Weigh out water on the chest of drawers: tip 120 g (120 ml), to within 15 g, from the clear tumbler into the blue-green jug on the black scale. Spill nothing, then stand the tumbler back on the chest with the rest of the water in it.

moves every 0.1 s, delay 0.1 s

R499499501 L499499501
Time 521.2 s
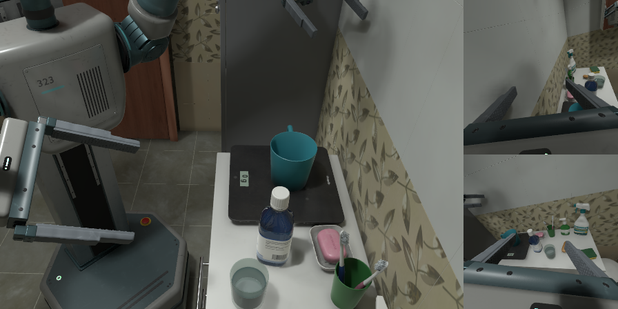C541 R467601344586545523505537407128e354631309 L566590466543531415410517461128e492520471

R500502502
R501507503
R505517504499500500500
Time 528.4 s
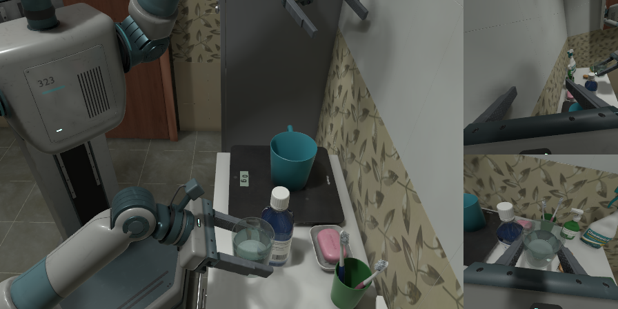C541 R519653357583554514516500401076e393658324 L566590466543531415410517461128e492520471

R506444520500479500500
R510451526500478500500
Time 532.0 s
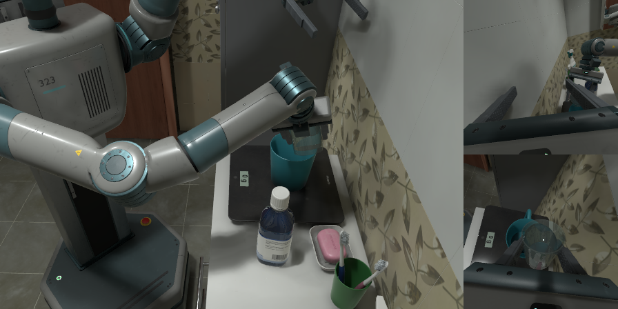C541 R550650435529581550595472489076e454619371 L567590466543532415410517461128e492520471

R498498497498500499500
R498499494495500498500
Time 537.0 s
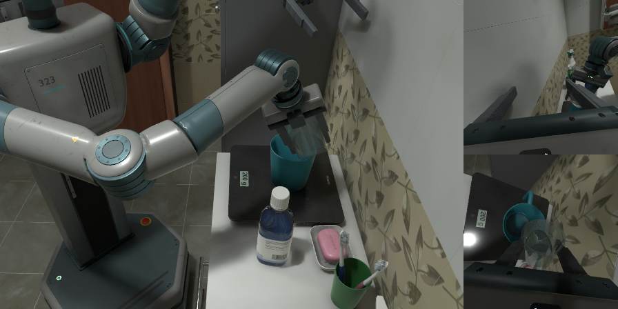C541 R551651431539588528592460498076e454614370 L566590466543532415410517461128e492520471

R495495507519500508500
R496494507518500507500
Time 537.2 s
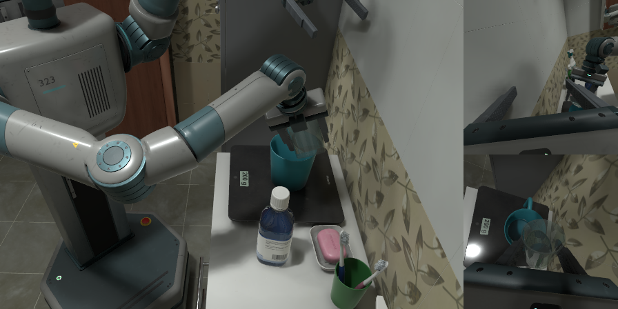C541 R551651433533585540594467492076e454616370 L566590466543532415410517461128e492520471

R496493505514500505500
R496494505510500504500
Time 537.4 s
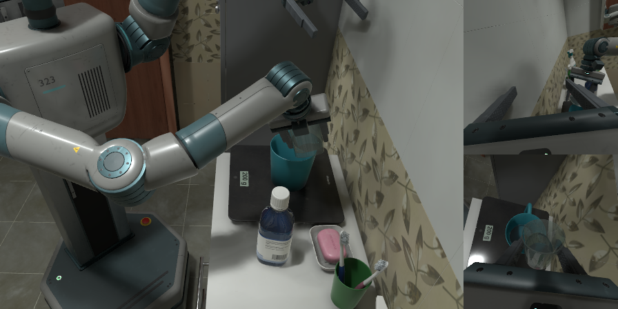C541 R550650433531583546595470490076e454618371 L567590466543532415410517461128e492520471

R497495503
R498496501
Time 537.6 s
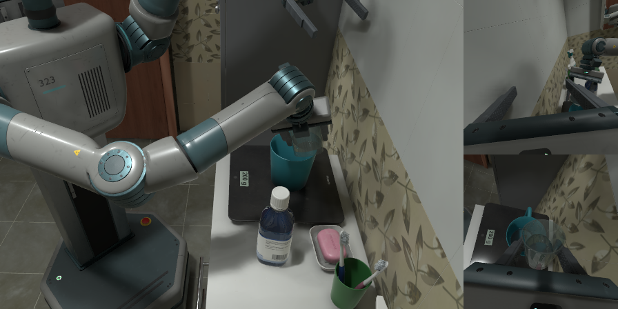C541 R550650434530582550595472489076e454619371 L566590466543532415410517461128e492519471

R498497500501500500500
hold
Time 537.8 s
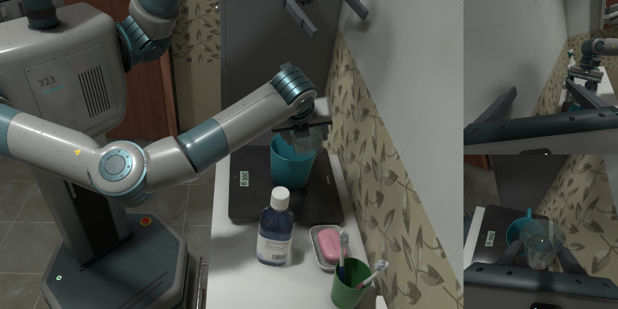C541 R550649434529581550595473489076e454619371 L566590466543531415410517461128e492519471

hold
hold
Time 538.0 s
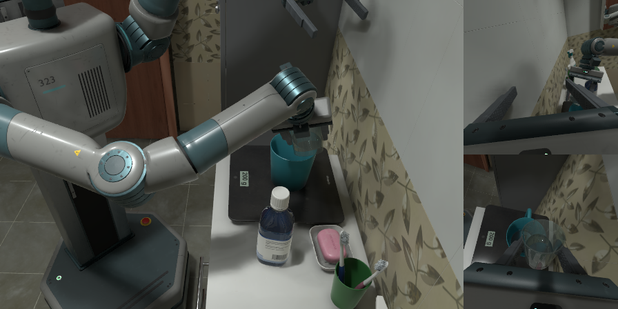C541 R550649434529581550595473489076e454619371 L566590466543531415410517461128e492519471

hold
hold
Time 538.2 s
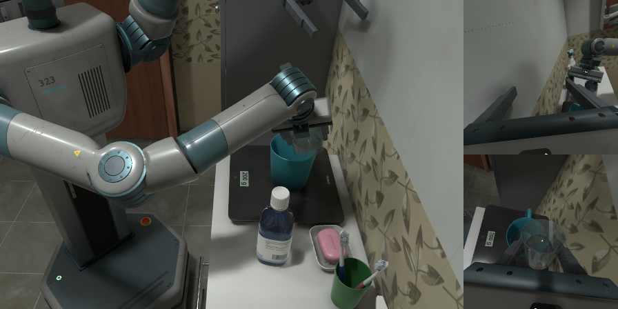C541 R550649434529581550595473489076e454619371 L566590466543532415410517461128e492519471

R497498501
hold
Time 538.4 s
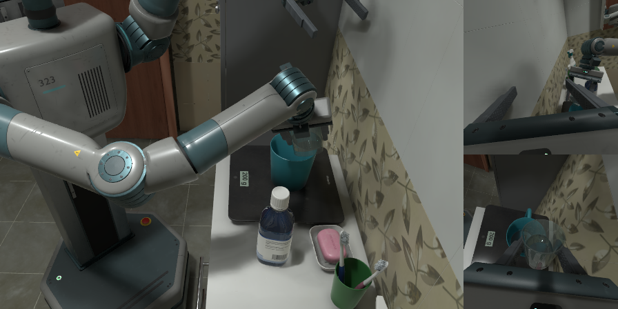C541 R550649434529581550595473489076e454619371 L566590466543532415410517461128e492519471

hold
hold
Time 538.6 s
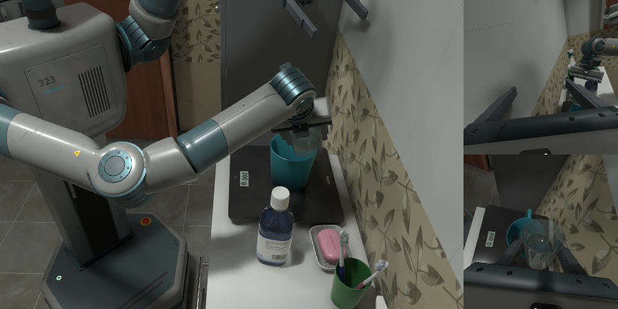C541 R550650434529581550595472489076e454619371 L566590466543532415410517461128e492520471

R498496496
R498493491
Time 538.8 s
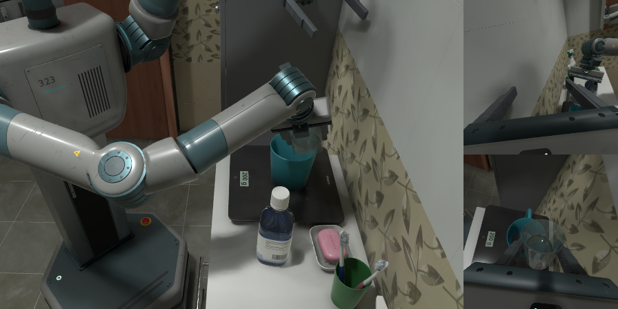C541 R550649434529581550595473489076e454619371 L567590466543532415410517461128e492520471

R495487483501501500500
R491483475502503501500
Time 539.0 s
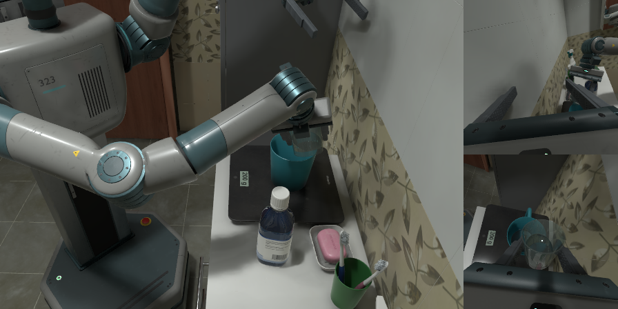C541 R550648432529581550595473488076e453619369 L567590466543531415410517461128e492520471

R486478466504505501500e487502476
R481476459506508502500e483504469
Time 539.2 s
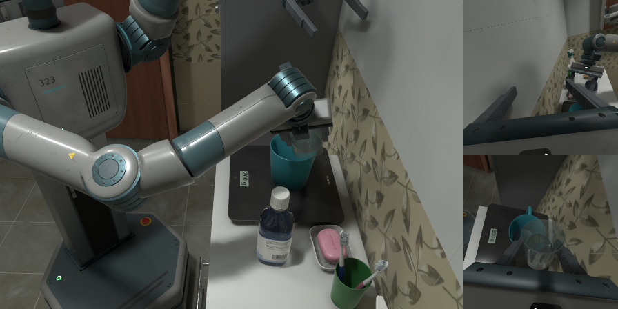C541 R547644425531580551595474484076e451618365 L567590466543531415410517461128e492520471

R477475455509512503500e476509462
R475475453511515503500e472507457
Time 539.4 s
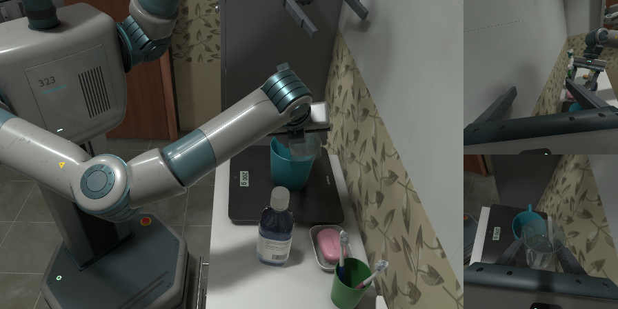C541 R545641419532579553594476478076e447620358 L566590466543531415410517461128e492520471

R474476453512517503500e467511456
R474478453512517502500
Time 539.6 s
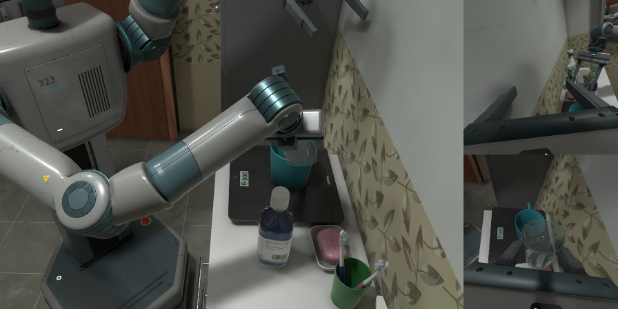C541 R540636409538575555591480464076e442621350 L566590466543532415410517461128e492520471

R474479454512518501500
R474482454512518501500
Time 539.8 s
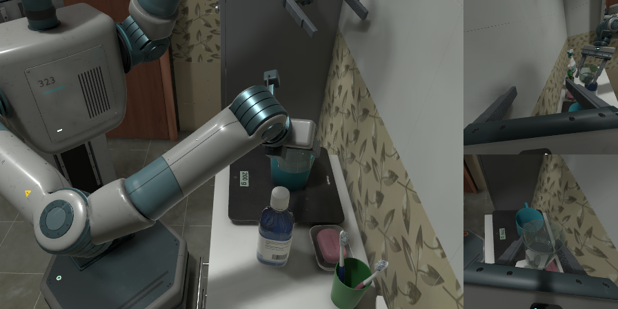C541 R536633401543571556587484453076e436624343 L566590466543532415410517461128e492520471

R474484454512518501500
R475487453511518500500
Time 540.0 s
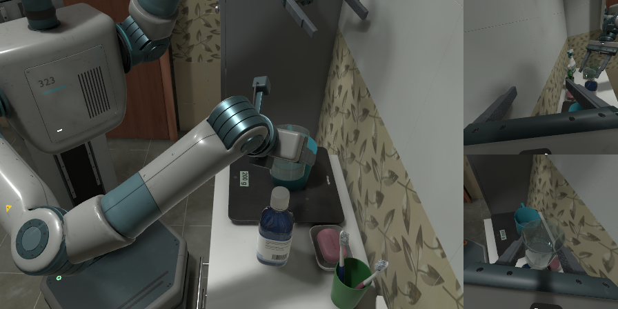C541 R532631395548568556583487445076e429626337 L566590466543532415410517461128e492520471

R475491453511519499500
R475496453511519499500
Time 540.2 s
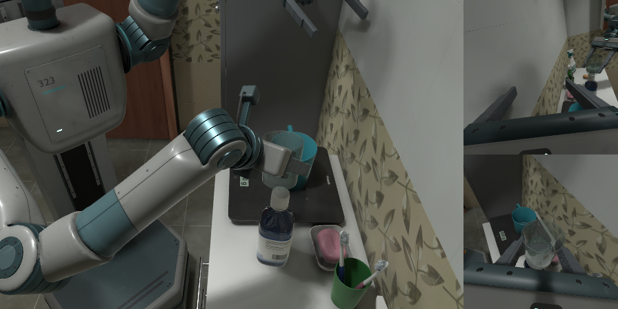C541 R529630386554565554576490436076e421629331 L566590466543532415410517461128e492520471

R476502453511519498500
R477510454510519498500
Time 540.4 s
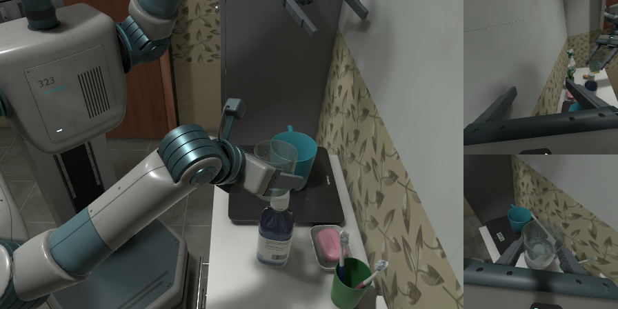C541 R524630376562560551566495425076e413633326 L566590466543532415410517461128e492520471

R480521457508520497500
R483531461506520497500e456539490
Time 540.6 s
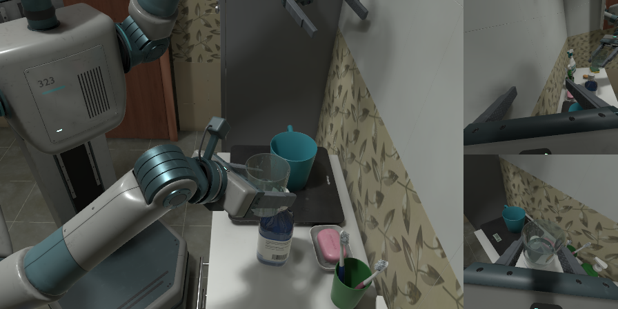C541 R521634369569556545556498417076e405638322 L566590466543532415410517461128e492520471

R487540467504521498500
R491546473502521499500
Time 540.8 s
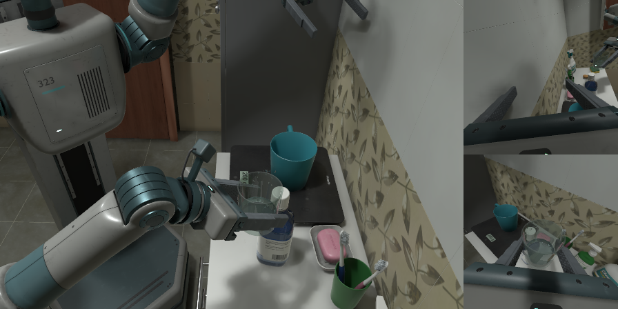C541 R519640364574555540548499412076e398646321 L566590466543532415410517461128e492520471

R494550479501522500500
R496552484500522500500
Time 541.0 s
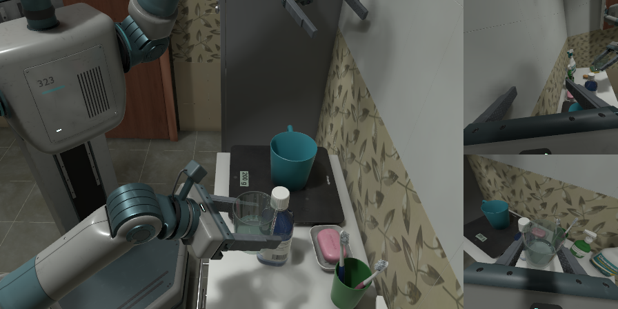C541 R518651359579554528533500406076e393652322 L566590466543532415410517461128e492520471

R497554488500521500500
R498556490500520499500
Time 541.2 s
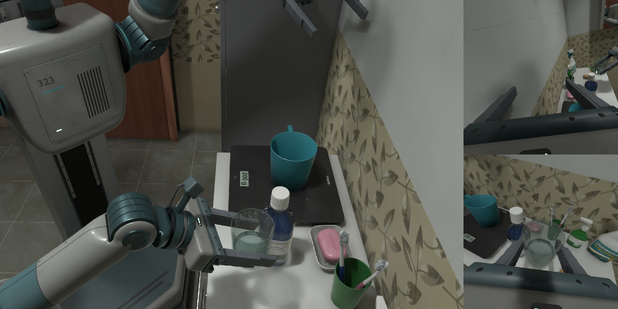C541 R518660357582554517521500402076e390658324 L566590466543532415410517461128e492520471

R499558492500517500500
R499558495500513500500
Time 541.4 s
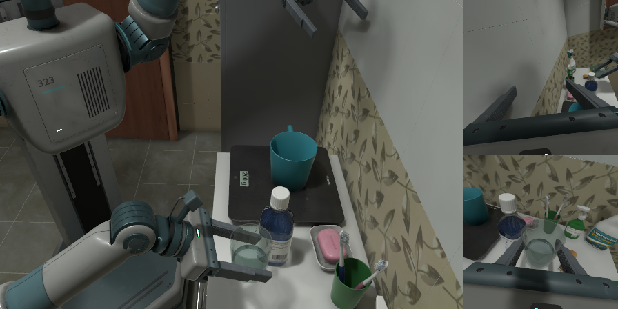C541 R518670356584554509511500401076e387666327 L566590466543532415410517461128e492520471

R499552497500508500500
R499546499500505500500
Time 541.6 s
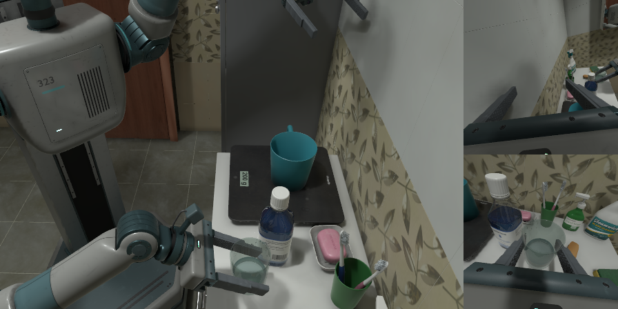C541 R518678355584554506507500400076e385672331 L566590466543532415410517461128e492520471

R499534500
R498524501
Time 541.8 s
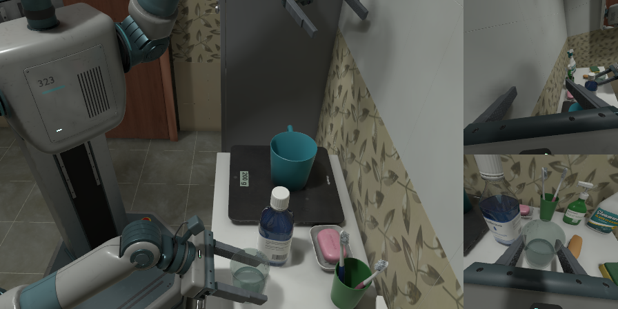C541 R518685355584554504505500400076e384676333 L566590466543532415410517461128e492520471

R498514501
R498510500
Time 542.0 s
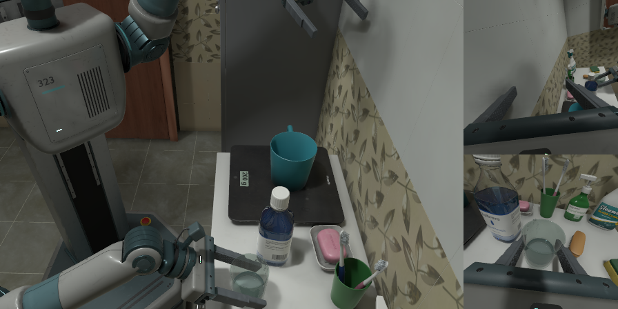C541 R518689355584554504505500400076e383678334 L566590466543532415410517461128e492520471

R499505500
hold
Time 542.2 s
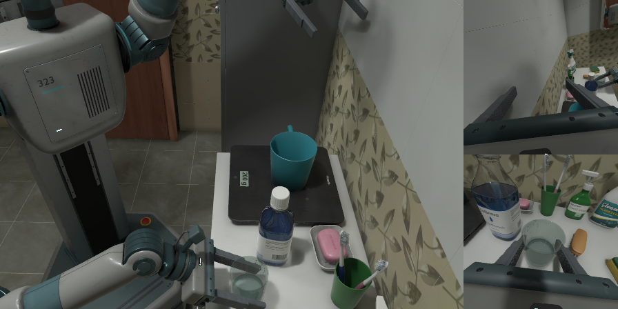C541 R518690355584554504505500400076e382679335 L566590466543532415410517461128e492520471

hold
hold
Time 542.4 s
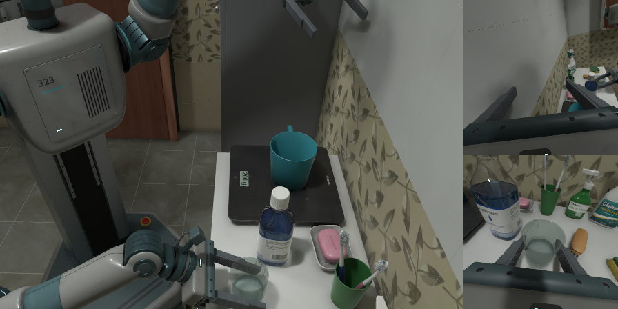C541 R518690355584554504505500400076e383679335 L566590466543532415410517461128e492520471

R498499500500500500524
hold
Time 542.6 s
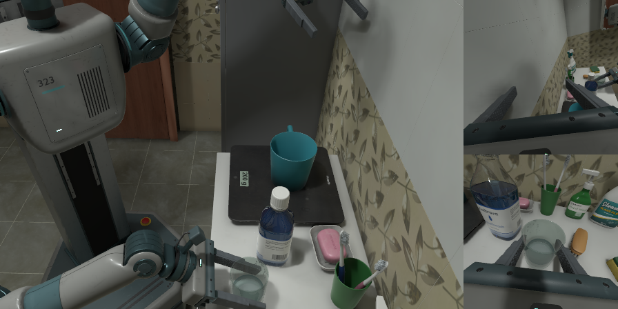C541 R518690355584554504505500400076e383679335 L566590466543532415410517461128e492520471

hold
hold
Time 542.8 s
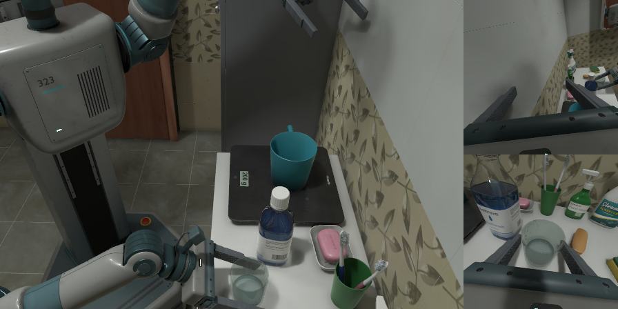C541 R518690355584554504505500400100e382679335 L566590466543531415410517461128e492520471

R499499500
R496497500
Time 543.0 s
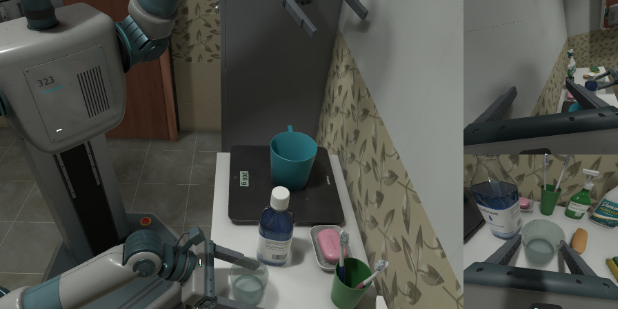C541 R518690355584554504505500400100e382679335 L566590466543532415410517461128e492520471

R491493500
R482488500
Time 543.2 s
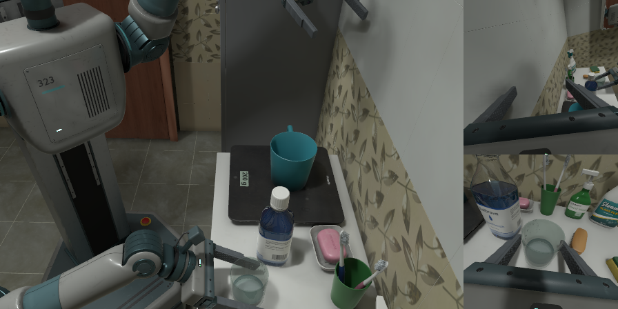C541 R517689355584554504505500400100e382679334 L566590466543532415410517461128e492520471

R474482500
R466476499
